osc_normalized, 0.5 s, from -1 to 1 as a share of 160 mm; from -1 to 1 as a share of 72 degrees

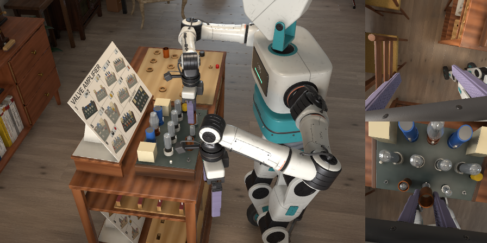R 395 -23 163, 0 0 -100, -30 -95 0, 32. L 400 441 248, 0 0 -100, 0 -100 0, 128. Base. Camera 546 1246 1233, -7 -76 -65, -99 12 -4

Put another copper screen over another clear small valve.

[0.002, 0.001, -0.082, 0.000, 0.000, 0.000, 0.65, 0.000, 0.000, 0.000, 0.000, 0.000, 0.000, -1.00, 0.000, 0.000, 0.000]
